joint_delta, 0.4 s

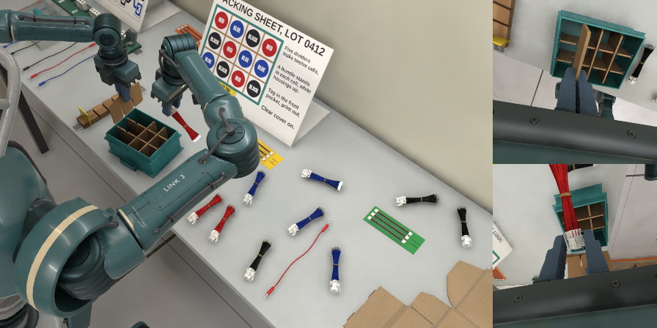R joints 97 21 -96 79 -76 75 151, 526 -26 235, 2 26 -97, -100 7 0, 24. L joints 97 28 -104 81 98 -80 -132, 532 135 185, 0 0 -100, -7 -100 0, 2. Torso joints 415. Base. Camera -141 -638 1132, 53 32 -78, 51 -86 0

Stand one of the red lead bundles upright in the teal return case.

R500500500500500500500490 L446496487505458547517498
